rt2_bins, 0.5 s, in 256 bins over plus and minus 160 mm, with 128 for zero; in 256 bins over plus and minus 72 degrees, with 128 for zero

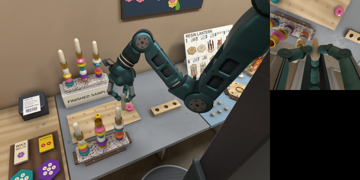R 199 313 245, 0 -1 -100, 21 -98 1, 16, tips 0 -16 152, 14 8 152, -14 8 152. Base. Camera -283 315 730, 73 -7 -68, -7 -100 3

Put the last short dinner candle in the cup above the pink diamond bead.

0 90 180 156 127 128 147 254 128 128 128 128 128 128 128 128 128 128 128 128
